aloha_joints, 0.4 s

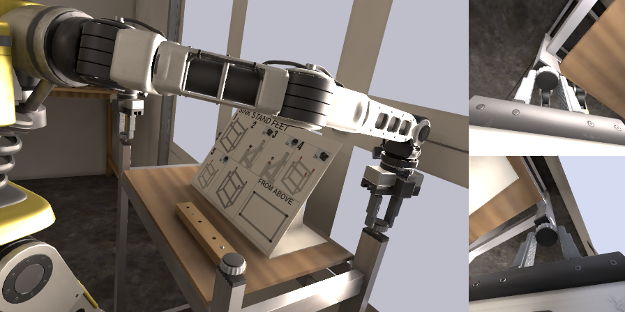R joints 79 72 -89 42 -85 81 108, 391 -664 119, 0 0 -100, 66 -75 0, 38. L joints 86 35 -96 97 -95 82 53, 454 135 117, 0 0 -100, -15 -99 0, 37. Torso joints 399. Base. Camera -332 -621 421, 87 39 -30, 45 -88 14
[1.492, 0.613, -1.678, 1.690, -1.653, 1.431, 0.933, 0.34, 1.380, 1.261, -1.554, 0.726, -1.488, 1.416, 1.877, 0.34, 0.399, 0.000, 0.000, 0.000]

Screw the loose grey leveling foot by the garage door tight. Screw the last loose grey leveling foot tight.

[1.495, 0.611, -1.691, 1.689, -1.655, 1.417, 0.044, 0.25, 1.362, 1.256, -1.538, 0.719, -1.489, 1.416, 2.770, 0.25, 0.401, 0.000, 0.000, 0.000]
